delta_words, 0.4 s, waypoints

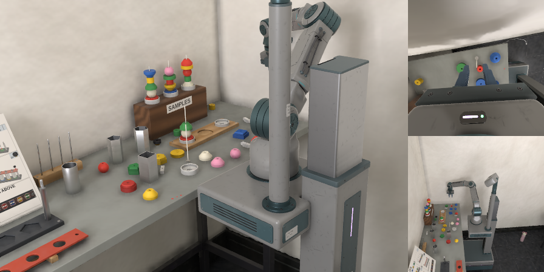R 261 628 2031, 13 99 11, 68 0 -73, 32. Base. Camera 789, -2 39 92, 100 5 0

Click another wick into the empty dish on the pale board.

R down 71 near 1 tipaway 0 B500500500
